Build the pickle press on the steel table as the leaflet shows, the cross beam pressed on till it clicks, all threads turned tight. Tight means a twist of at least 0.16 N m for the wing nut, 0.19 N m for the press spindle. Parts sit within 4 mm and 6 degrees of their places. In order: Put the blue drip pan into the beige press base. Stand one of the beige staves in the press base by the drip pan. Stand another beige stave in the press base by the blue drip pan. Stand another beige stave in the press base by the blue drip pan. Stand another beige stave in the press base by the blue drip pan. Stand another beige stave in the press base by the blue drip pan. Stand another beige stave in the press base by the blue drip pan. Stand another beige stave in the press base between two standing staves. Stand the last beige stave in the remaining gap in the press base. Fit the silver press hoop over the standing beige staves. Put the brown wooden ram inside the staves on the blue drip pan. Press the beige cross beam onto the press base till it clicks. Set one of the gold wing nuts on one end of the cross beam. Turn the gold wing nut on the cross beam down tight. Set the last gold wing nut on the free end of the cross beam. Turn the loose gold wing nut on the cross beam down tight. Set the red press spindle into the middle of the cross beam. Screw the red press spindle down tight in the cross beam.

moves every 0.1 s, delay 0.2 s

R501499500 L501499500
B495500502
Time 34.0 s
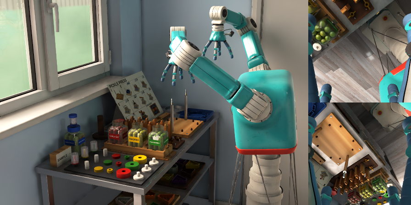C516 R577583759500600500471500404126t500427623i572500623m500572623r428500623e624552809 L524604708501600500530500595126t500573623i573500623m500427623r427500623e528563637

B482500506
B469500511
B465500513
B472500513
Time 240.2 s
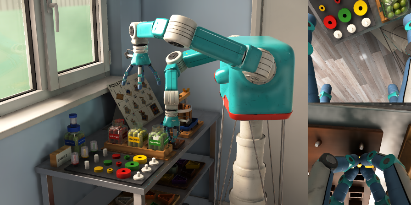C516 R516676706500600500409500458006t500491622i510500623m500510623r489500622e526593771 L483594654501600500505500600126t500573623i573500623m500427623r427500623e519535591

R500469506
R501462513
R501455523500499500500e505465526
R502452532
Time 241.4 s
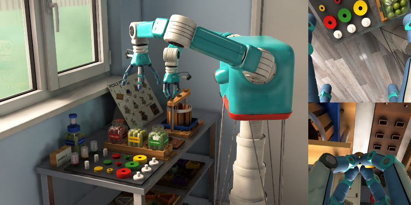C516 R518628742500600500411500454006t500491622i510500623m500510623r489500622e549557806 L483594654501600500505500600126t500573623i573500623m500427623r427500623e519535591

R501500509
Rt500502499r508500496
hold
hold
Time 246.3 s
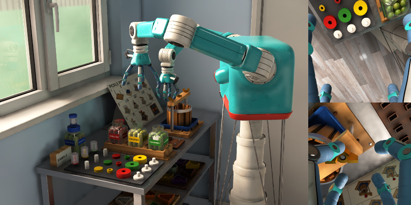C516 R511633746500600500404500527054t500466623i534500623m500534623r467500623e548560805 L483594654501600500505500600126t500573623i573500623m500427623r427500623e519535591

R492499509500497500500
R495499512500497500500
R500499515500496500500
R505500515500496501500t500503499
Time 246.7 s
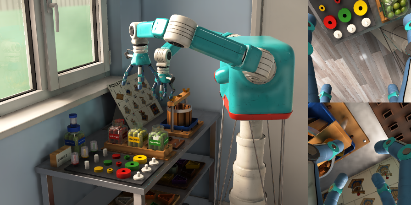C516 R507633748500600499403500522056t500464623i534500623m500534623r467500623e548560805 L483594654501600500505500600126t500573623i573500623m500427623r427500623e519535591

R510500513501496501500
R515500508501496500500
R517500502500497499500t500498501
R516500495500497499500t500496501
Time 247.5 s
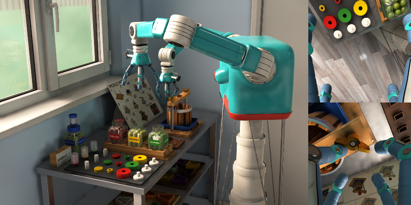C516 R514633751500600499401500512051t500469623i534500623m500534623r467500623e552559808 L483594654501600500505500600126t500573623i573500623m500427623r427500623e519535591

R493499486500497500500
R489499491500497500500
R487499496500497501500
R487499501500497501500t500503499
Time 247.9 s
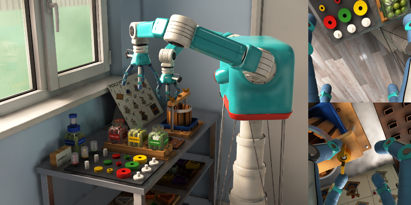C516 R512633745500600500400500507058t500462624i534500623m500534623r467500623e547561805 L483594654501600500505500600126t500573623i573500623m500427623r427500623e519535591

R488499507500497500500t500505499
R492499511500497500500t500507498e503496502
R497499515501497500500
R503499519501496500500t500507498
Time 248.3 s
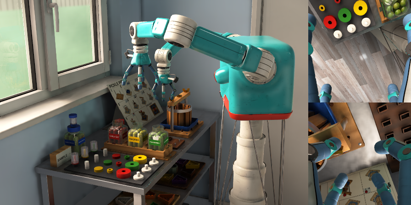C516 R507633745500600499400500503059t500461624i534500623m500534623r467500623e546561804 L483594654501600500505500600126t500573623i573500623m500427623r427500623e519535591

R509500515500496500500t500503500
R513500509500496500500
R516500504501496500500
R517500499501496500500t500496501
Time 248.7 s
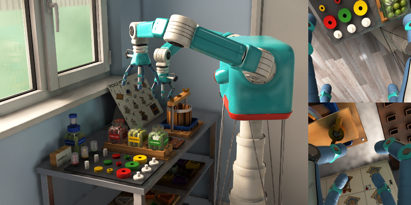C516 R508633751500600499400500498049t500471622i534500623m500534623r467500623e551559807 L483594654501600500505500600126t500573623i573500623m500427623r427500623e519535591

R516500494500497500500t500494502
R512500488500497500500t500493502
R508499485500496499500t500492502
R502499483500496499500t500494501
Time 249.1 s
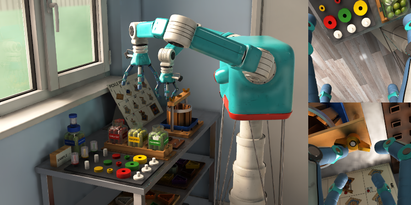C516 R513633750499600500400499493050t500470623i534500623m500534623r467500623e551559807 L483594654501600500505500600126t500573623i573500623m500427623r427500623e519535591

R496499484500497500500t500496500
R491499488499497500500t500499500
R489499493499497500500t500501500
R487499499500497501500t500504499
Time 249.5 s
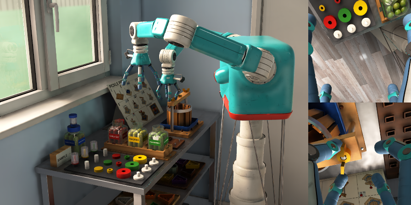C516 R512634743500600500401500487059t500461624i534500623m500534623r467500623e546561804 L483594654501600500505500600126t500573623i573500623m500427623r427500623e519535591

R488499504500497501500t500505499
R491499510500497500500t500507499
R494499514501497500500t500507499
R499499519502497500500t500507499
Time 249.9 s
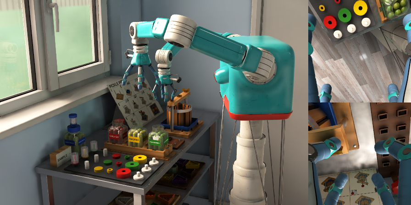C516 R507634743500600499401500483059t500461624i534500623m500534623r467500623e545561803 L483594654501600500505500600126t500573623i573500623m500427623r427500623e519535591

R506500516500496500500
R512500511500496500500
R515500507500496500500t500497500
R517500502500496500500t500495501
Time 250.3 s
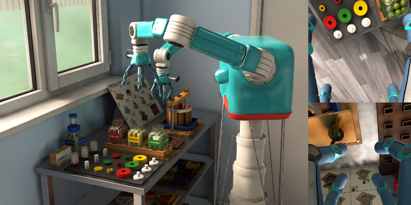C516 R507633748500600499402500478049t500471622i534500623m500534623r467500623e549561806 L483594654501600500505500600126t500573623i573500623m500427623r427500623e519535591

R517500496500497500500t500494501
R514500491501497500500t500493502
R511500487500497499500t500493502e494498496
R505499484500497499500t500494501
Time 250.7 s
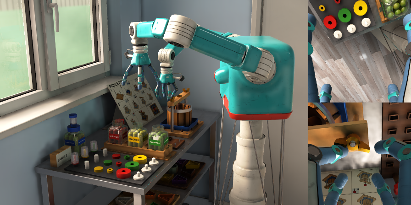C516 R513634748499600500404499473050t500470622i534500623m500534623r467500623e551560807 L483594654501600500505500600126t500573623i573500623m500427623r427500623e519535591

R500499483500497500500
R494499486500497500500t500499500
R489499491500497500500t500501500
R487499496500497500500t500503500
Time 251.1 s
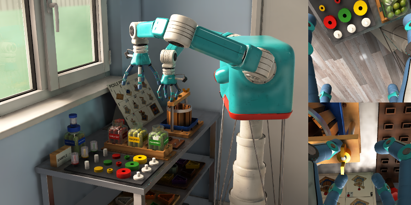C516 R514634742500600500405500469058t500462624i534500623m500534623r467500623e546561803 L483594654501600500505500600126t500573623i573500623m500427623r427500623e519535591

R487499502500497500500t500505499
R489499508500497501500t500507499
R492499513500496501500t500508499
R496499518501496500500t500507499
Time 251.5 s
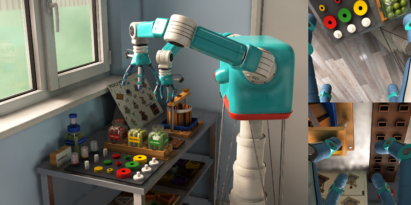C516 R508634741501600499407500464059t500461624i534500623m500534623r467500623e544561802 L483594654501600500505500600126t500573623i573500623m500427623r427500623e519535591

R503500516500496500500
R509500513500496500500
R514500510501496500500t500497500
R517500505501497500500t500495501
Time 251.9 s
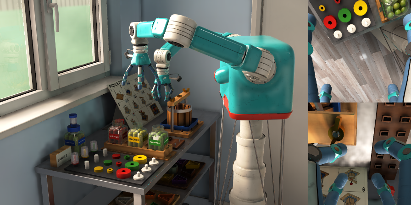C516 R507634746500600499409499460049t500471622i534500623m500534623r467500623e548561805 L483594654501600500505500600126t500573623i573500623m500427623r427500623e519535591

R517500500500497500500
R514500495500497500500t500493502
R512500493500498499500t500493502
R511500496500499499500t500494501
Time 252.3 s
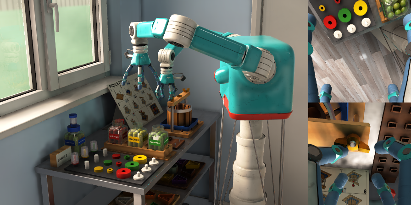C516 R512634747499600500411499455050t500470622i534500623m500534623r467500623e550560807 L483594654501600500505500600126t500573623i573500623m500427623r427500623e519535591

R511499501
R511499504
R510499504t500501500
R506499503t500502499
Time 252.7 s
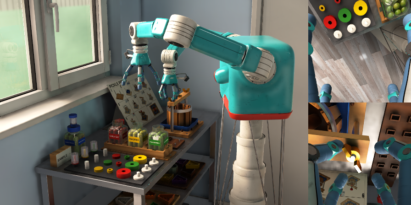C516 R517634747500600500411500454056t500463624i534500623m500534623r467500623e551560808 L483594654501600500505500600126t500573623i573500623m500427623r427500623e519535591

Rt500503499
Rt500502500
hold
hold
hold
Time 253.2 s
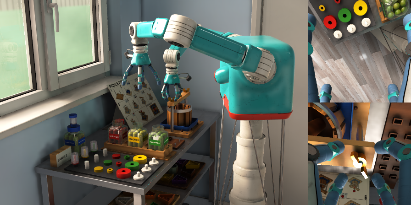C516 R518634748500600500411500454054t500466623i534500623m500534623r467500623e553560808 L483594654501600500505500600126t500573623i573500623m500427623r427500623e519535591

R501499500500496500500
R501499500500477500500
R501499500500457500500e500497500
R501498500500448500500
R501498500500446500500
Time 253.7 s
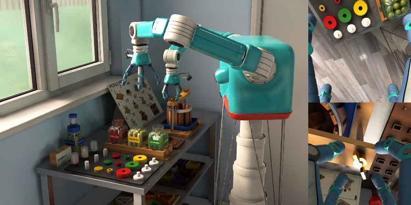C516 R518634748500600500432500427054t500466623i534500623m500534623r467500623e552560808 L483594654501600500505500600126t500573623i573500623m500427623r427500623e519535591

R501499500500446500500
R501499500500446500500
R501499500500446500500e500497500
R501498500500446500500
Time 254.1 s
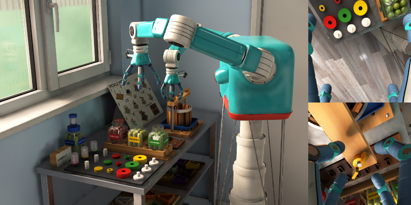C516 R519634748500600500506500400054t500466623i534500623m500534623r467500623e553560808 L483594654501600500505500600126t500573623i573500623m500427623r427500623e519535591

R500498500500446500500
R500499500500449500500
R501502500500468500500
R501504500500488500500
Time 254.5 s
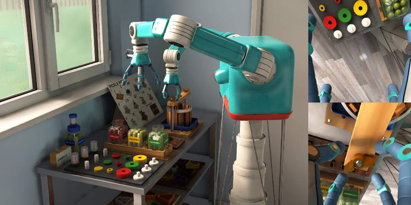C516 R518634748500600500575500434054t500466623i534500623m500534623r467500623e552559808 L483594654501600500505500600126t500573623i573500623m500427623r427500623e519535591

hold
hold
Rt500505500i497500500m500496500r504500500
Rt500512500i489500500m500489500r512500500
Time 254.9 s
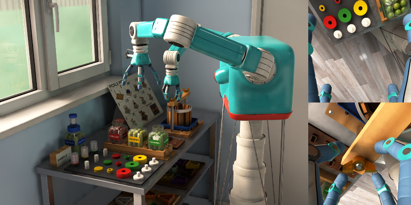C516 R518636748500600500582500443054t500466623i534500623m500534623r467500623e552560808 L483594654501600500505500600126t500573623i573500623m500427623r427500623e519535591

Rt500513500i489500500m500489500r512500500
Rt500513500i489500500m500488500r512500500
Rt500513500i488500500m500488500r512500500
Rt500506500i488500500m500488500r511500500
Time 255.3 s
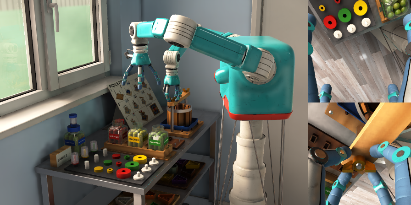C516 R518636748500600500582500443029t500480624i524500623m500523623r478500623e552560808 L483594654501600500505500600126t500573623i573500623m500427623r427500623e519535591

Rt500505500i492500500m500495500r506500500
Rt500501499i494500500m500495500r501500499
Rt500507497i494500497m500492496r509500496
Rt500514492i484500490m500482489r519500489
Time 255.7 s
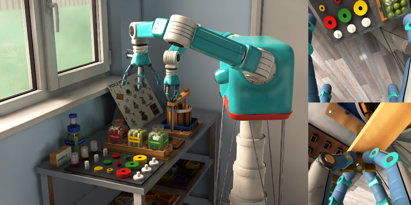C516 R518636748500600500582500443015t500486624i514500624m500514624r485500624e552560808 L483594654501600500505500600126t500573623i573500623m500427623r427500623e519535591

R501499499500503501500t500516491i482500488m500480487r522500487
R501499499500520501500i484500490m500481489r521500488
R501498499500537500500t500516490i482500488m500478486r524500485e499498499
R500498499500545500500t500516491i482500489m500479487r523500486
R501498500500547500500
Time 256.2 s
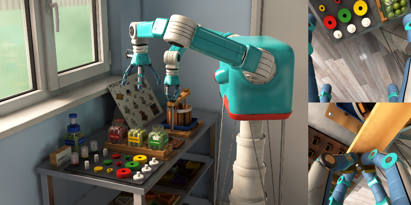C516 R518636748500600500569500427011t500488623i512500622m500513623r486500623e552560808 L483594654501600500505500600126t500573623i573500623m500427623r427500623e519535591

R501498500500547500500i481500488
R501498500500546500500
R501498500500546500500
R501498500500547501500e501498501
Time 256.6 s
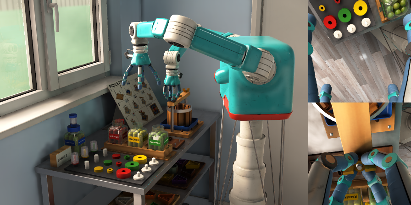C516 R518636748500600500506500400011t500488623i512500622m500513623r487500623e552561808 L483594654501600500505500600126t500573623i573500623m500427623r427500623e519535591

R501498500500547501500
R501498500500547500500
R501498501500547500500
R501498501500547500500
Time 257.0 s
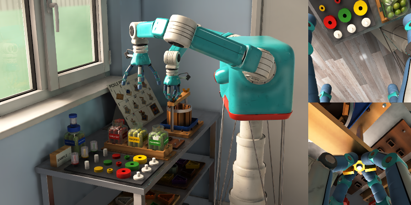C516 R518636747500600500440500420011t500488623i512500622m500513623r487500623e552561808 L483594654501600500505500600126t500573623i573500623m500427623r427500623e519535591

R501498501500547500500t500517490i480500487m499477485r524500485e501498501
R501498501500544500500t500519488i477500484m499475482r526500482
R501498500500528500500t500521486i474500482m499472480r528500480
R501498500500510500500i473500480m499471479r529500479
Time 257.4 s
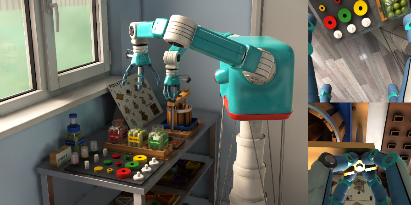C516 R518636748500600500403500477011t500488623i512500622m500513622r488500623e552561808 L483594654501600500505500600126t500573623i573500623m500427623r427500623e519535591

Rr530500478
hold
Rt500516490i478500486m500477485r524500485
R501497500500498501500t500506497i492500496m500491496r509500496
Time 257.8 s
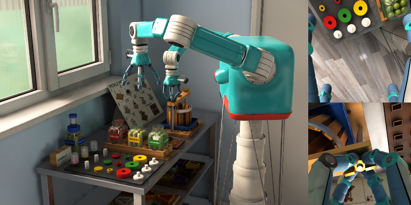C516 R518636748501600500401501490010t500489623i513500622m500513622r487500623e552561808 L483594654501600500505500600126t500573623i573500623m500427623r427500623e519535591

R501497500500492501500t500499500i501500500m500501500r499500500
R501495500500495501500t500498500i502500500m500502500r498500500
R501492500t500498500i503500500m500503500r497500500
R501485500t500497499i504500499m500504499r496500499
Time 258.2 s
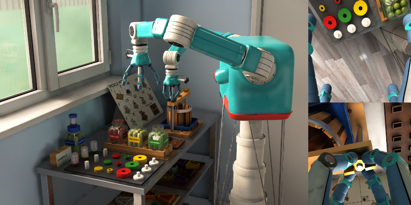C516 R518636748500600500402500481014t500486623i514500623m500514623r486500623e552561808 L483594654501600500505500600126t500573623i573500623m500427623r427500623e519535591

R498480500501499500500t500496500i504500500m500503500
R483481499501493501500t500488500i513500500m500511500r488500499
R466487497501486501500t500481500i519500500m500519500r482500500
R454501496502481501500t500479500i520500501m500521501r479500501
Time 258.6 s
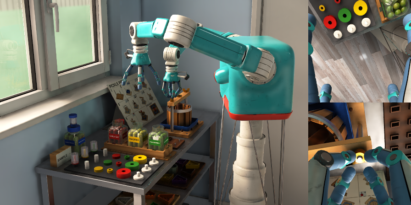C516 R517629748500600500402500479022t500482623i519500623m500518623r482500622e552558808 L483594654501600500505500600126t500573623i573500623m500427623r427500623e519535591

R448514496502478502500e472511479
R448522496502477502500e471514475
R448524496502478502500i503500500m500504500
R448525495501478502500
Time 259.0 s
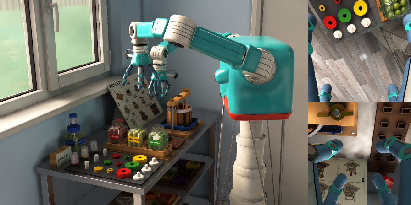C516 R496632746498600502412499452064t500460623i539500624m500538624r461500623e540562798 L483594654501600500505500600126t500573623i573500623m500427623r427500623e519536591

R448524496501478503500
R449525497501478503500
R450525496500478503500
R455522496500480503500
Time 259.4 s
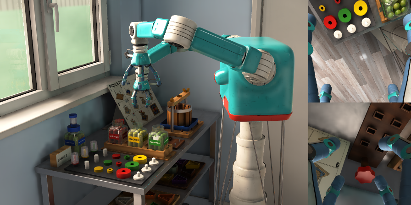C516 R473643744494600502433498426068t500459623i540500624m500541624r459500623e529572785 L483594654500600500505500600126t500573623i573500623m500427623r427500623e519536591

R461519498501483503500e485518462
R472513499501487503500
R483508499500492502500
R493504500
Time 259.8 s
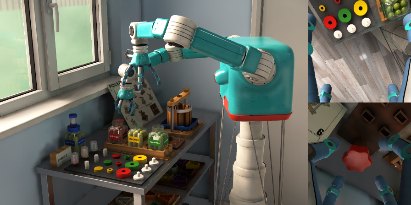C516 R454653743491600501456496410068t500459623i540500624m500541624r459500623e522580770 L483594654501600500505500600126t500573623i573500623m500427623r427500623e519535591

hold
hold
hold
hold
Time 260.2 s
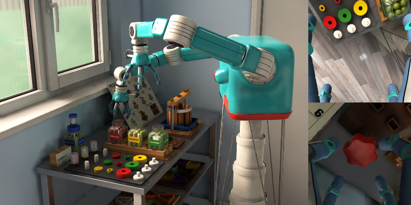C516 R451655742490599500461496408068t500459623i540500624m500541624r459500623e522582767 L483594654501600500505500600126t500573623i573500623m500427623r427500623e519535591

hold
R499508499500502500500
R498517499500504500500
R499519500500503500500
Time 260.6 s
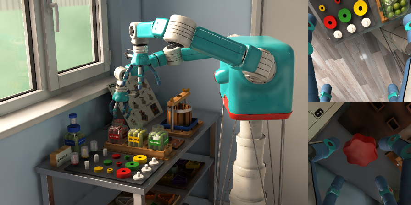C516 R450656742489599500459496409068t500459623i541500624m500541624r459500623e522583766 L483594654501600500505500600126t500573623i573500623m500427623r427500623e519535591

R500515500
R501509500
hold
hold
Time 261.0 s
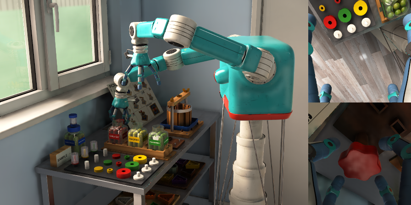C516 R450663742490599500457496410068t500459623i541500624m500541624r459500623e522588762 L483594654501600500505500600126t500573623i573500623m500427623r427500623e519535591

Rt500504500i495500500m500495500r504500500
Rt500512500i488500500m500488500r512500500
Rt500512500i488500500m500488500r512500500
Rt500511500i489500500m500488500r512500500
R501498500t500505497i489500496m500491496r510500496
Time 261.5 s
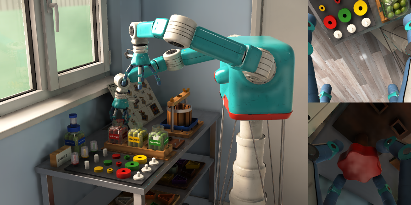C516 R450663742490599500457496410050t500469623i533500624m500532624r467500624e522588762 L483594654501600500505500600126t500573623i573500623m500427623r427500623e519535591

Rt500515493i473500488m500478489r525500488
Rt500525486i462500477m500466479r537500478
Ri462500478m500467481r537500479
Rt500524488
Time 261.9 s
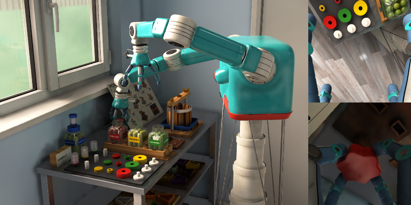C516 R450663742490599500457496410044t500470622i531500623m500528622r469500622e522588762 L483594654501600500505500600126t500573623i573500623m500427623r427500623e519535591

Ri463500479r536500480
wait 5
R501497500
hold
hold
hold
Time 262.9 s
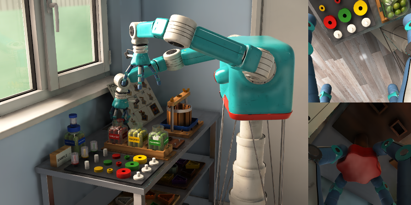C516 R450663742490599500457496410044t500471622i531500623m500528622r469500622e522588762 L483594654501600500505500600126t500573623i573500623m500427623r427500623e519535591

R501487500
R501474500
R500466500
R503466501500502500500
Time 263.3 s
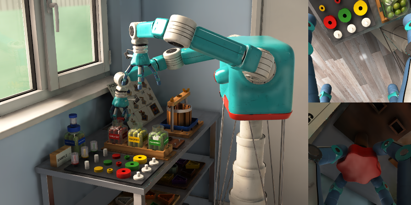C516 R450658742490599500457496410044t500471622i531500623m500528622r469500622e522585765 L483594654501600500505500600126t500573623i573500623m500427623r427500623e519535591

R517471506500508500500e507477529
R533477512500514500500e516475544
R546478517500518500500e523475550
R552476518500521500500
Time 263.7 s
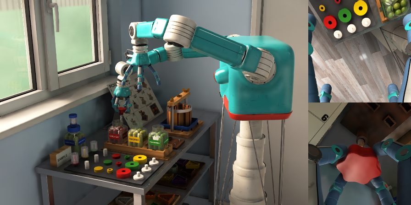C516 R457646745489599502447496415044t500471622i531500623m500528622r469500622e525575777 L483594654501600500505500600126t500573623i573500623m500427623r427500623e519535591

R554475519500522500500
R553474519499522500500
R554474519499523500500
R554474519500523499500e535478530
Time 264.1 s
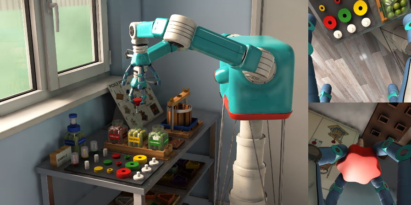C516 R479636753490599505423495436044t500471622i531500623m500528622r469500622e538565797 L483594654501600500505500600126t500573623i573500623m500427623r427500623e519535591

R554474519500523499500e538477527
R553474519500522500500e541480525
R554475519500522500500e545481523
R553474519499523499500
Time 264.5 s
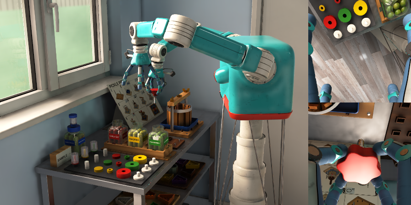C516 R503625762492599508406495466044t500471622i531500623m500528622r469500622e555556809 L483594654501600500505500600126t500573623i573500623m500427623r427500623e519535591

R549478517499521499500
R543481515500518500500t500523489i463499478m500468483r536499480
R531490511500513499500
R519498507500508499500i463499478r536499480
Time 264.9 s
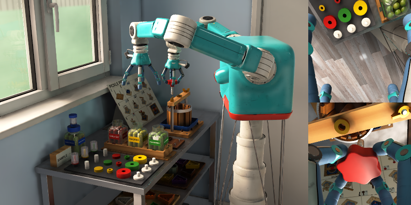C516 R524616770495599509400495496044t500471622i531500623m500528622r469500622e576549816 L483594654501600500505500600126t500573623i573500623m500427623r427500623e519535591

R510501503i463499479r536499480
R503500501500501500500i463499479r536499480
Ri463499479r536499480
Ri463499478r536499480
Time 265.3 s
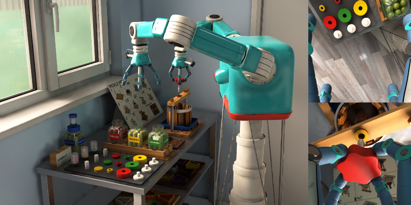C516 R529616771496599510400496504044t500471622i531500623m500528622r469500622e581548817 L483594654501600500505500600126t500573623i573500623m500427623r427500623e519535591

Ri463499478r536499480
Ri463499478r536499480
R501499500i463499478r536499480
Ri463498478r536498480
Ri463498478r536498480
R501499500i463498478r536498480
Ri463498478r536498480
Ri463498478r536498480
R501500500499500499500i463498478r536498480
R500504500498500498500i463498478r536498480
